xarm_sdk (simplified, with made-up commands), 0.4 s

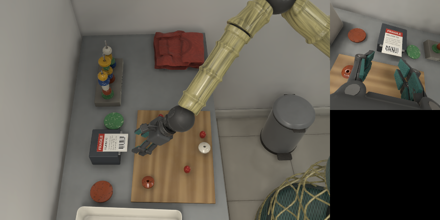R 886 42 130, 61 5 -79, 10 -100 1, 64. Base. Camera 688 596 1234, 10 -54 -84, -98 -18 -1
arm.set_servo_cartesian([885.6, 42.0, 129.6, 179.6, -37.7, 5.8])
arm.set_gripper_position(486)
base.move(0.0, 0.0, 0.0)

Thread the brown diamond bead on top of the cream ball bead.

arm.set_servo_cartesian([846.7, 114.1, 105.4, 179.9, -37.6, 7.4])
base.move(0.2, 0.0, 0.0)
